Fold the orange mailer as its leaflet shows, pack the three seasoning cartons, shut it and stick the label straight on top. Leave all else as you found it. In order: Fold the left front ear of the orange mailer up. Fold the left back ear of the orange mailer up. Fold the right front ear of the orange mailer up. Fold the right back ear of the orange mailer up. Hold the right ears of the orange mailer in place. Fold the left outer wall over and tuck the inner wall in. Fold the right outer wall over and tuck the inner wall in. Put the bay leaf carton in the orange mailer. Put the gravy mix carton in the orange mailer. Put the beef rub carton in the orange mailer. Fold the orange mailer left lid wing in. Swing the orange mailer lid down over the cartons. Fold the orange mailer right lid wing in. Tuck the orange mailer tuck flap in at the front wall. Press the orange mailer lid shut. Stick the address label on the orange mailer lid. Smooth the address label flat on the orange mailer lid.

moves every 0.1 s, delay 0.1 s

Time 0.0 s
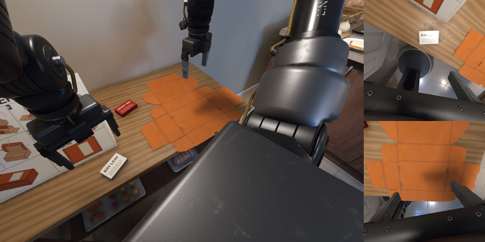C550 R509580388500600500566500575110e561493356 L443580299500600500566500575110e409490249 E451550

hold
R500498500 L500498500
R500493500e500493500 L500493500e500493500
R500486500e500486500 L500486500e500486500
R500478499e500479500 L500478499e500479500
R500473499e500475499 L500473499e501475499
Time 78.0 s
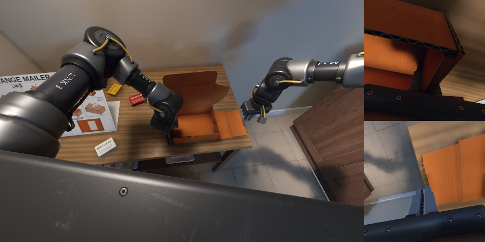C561 R577659346503600503400503491006e611551313 L477665342496591542401501489009e441565344 E508560

hold
R499500500
R498500500
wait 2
R499500500
hold
R500501501
R503511504
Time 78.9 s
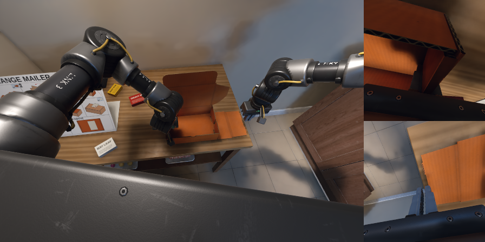C561 R577658346503600503400503491006e611551313 L477665342496591542401501489009e441565344 E508560

R507523507501498499500e499523499
R506527506e499526498
R503521504e499521498
R499513502e499511499
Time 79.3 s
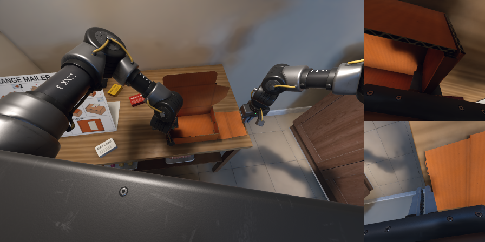C561 R579667348504600504401504489006e610559312 L476666342496591542401501489009e441565344 E508560

R498508500
R496504499
R494502500
R490502499
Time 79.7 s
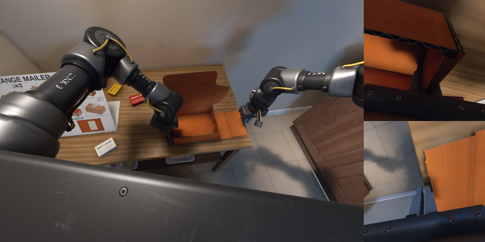C561 R578668348504600504401505489004e610560313 L477665342496591542401501489009e441565344 E508560

R487501499
R487500499
R489498499
R491495500 L497506503
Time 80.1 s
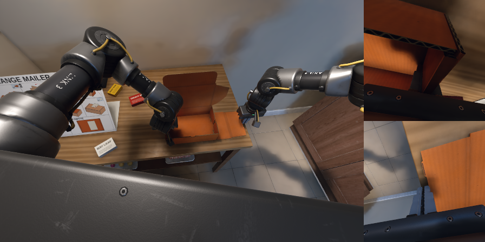C561 R576668348505600504401505489003e608560314 L476665342495591542401500489010e441565344 E508560

R492493500
R492491500
R491489500
R489485500501500504500
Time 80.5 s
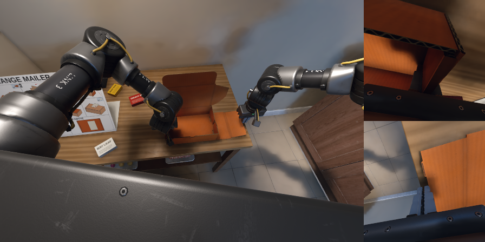C561 R575665348505600504401506489004e608559314 L476665342495591542401500489009e441565344 E508560

R488483500502500505500
R485482499504499507500
R483482499504499507500 L499506503
R479482498505499508500
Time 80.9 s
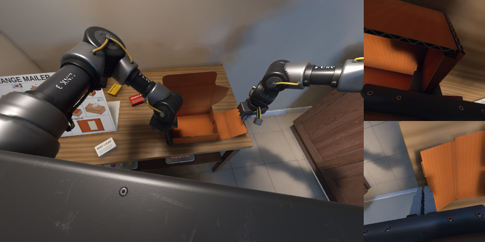C561 R572658347499600509401500489004e613555311 L476665342495591542401500489009e441565344 E508560

R477484498505499508500
R481490498
hold
hold
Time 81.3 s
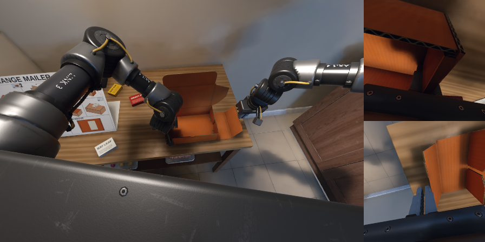C561 R567653347493599514401494488005e616553310 L476665342496591542401500489009e441565344 E508560

hold
hold
R506497502501499504500
R515495504503499507500
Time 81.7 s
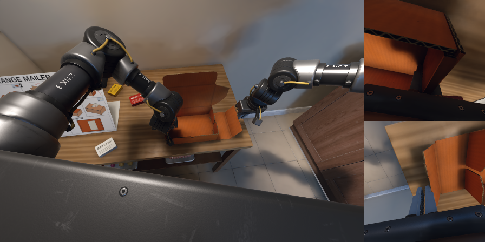C561 R566653347492599513401494488005e616553310 L476665342496591542401500489009e441565344 E508560

R528505507504499509500e531504474
R534520508504499508500
R526535507503499505500 L499506503
R510540505
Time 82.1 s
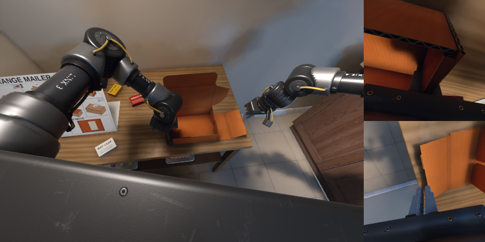C561 R576658349482597518402484486006e625555302 L476666342496591542400500490009e441566344 E508560

R495530502502500501500
R489513501
R487499499502500501500
R485492499501499502504
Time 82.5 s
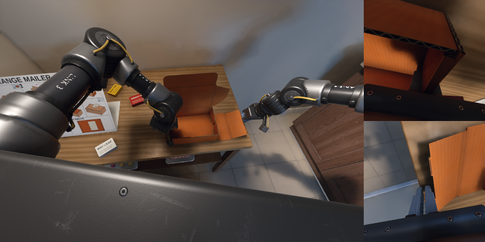C561 R575667349480596520403483485006e625563301 L476666342496591542400500490009e441566344 E508560

R482484499500499502500
R477478498499499503509
R470478498 L498506503
R468481498501499501507e490489511
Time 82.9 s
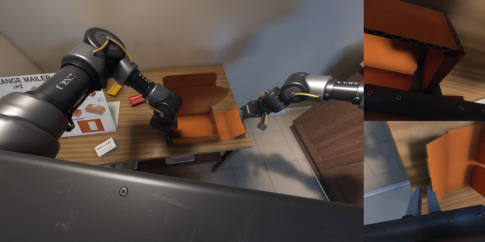C561 R569660349478595520403480485013e624561301 L476666342496591542400500490010e441566344 E508560

R471480500503500498500
R474478501504501495512
R472475502505502494500
R469473503506502495517
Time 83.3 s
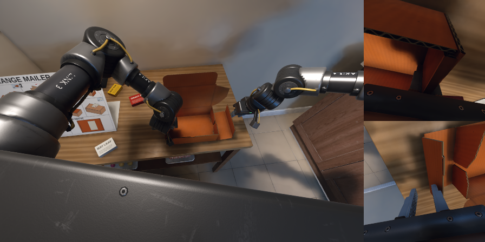C561 R558651349482595525402485485031e618554308 L476665342496591542401500490009e441565344 E508560

R465476503507501497500
R463482503507500499521 L499506503
R460492503507500501500
R460502504507500503500
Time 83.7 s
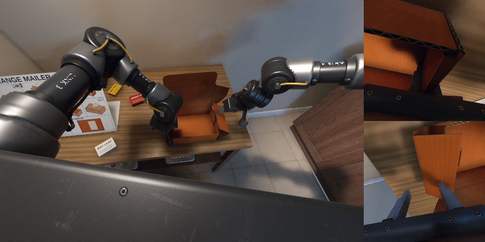C561 R546644349485593533402489485066e612551312 L476665342496591542401500489009e441565344 E508560

R462514503506499504500e476518511
R466520503505499503488
R475522501504501498500
R484520499502503494484
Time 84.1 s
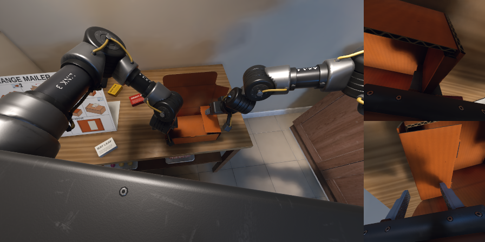C561 R531649350481590540402487483058e600558318 L476665342496591542401500489009e441565344 E508560

R494519498501505490500
R500519499501505489494
R504520500501504492500
R504522500500501496484
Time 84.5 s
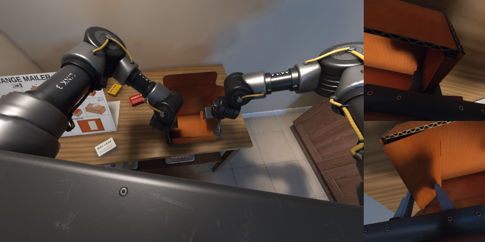C561 R530655349494590542401499488044e590560322 L476665342496590542401500490009e442565344 E508560

R507521501
R505518501500499501490
R506512501502500501490
R506508501504500501490
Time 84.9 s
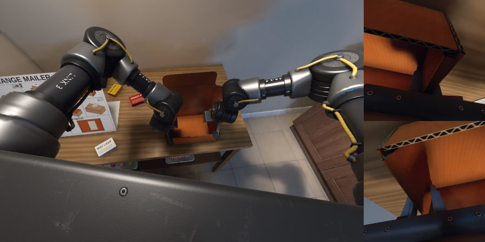C561 R533660350496590543401501489024e589565322 L476665342496590542401500490009e441565344 E508560

R505506501503499500490
R503504501501499500490
R502503501
hold
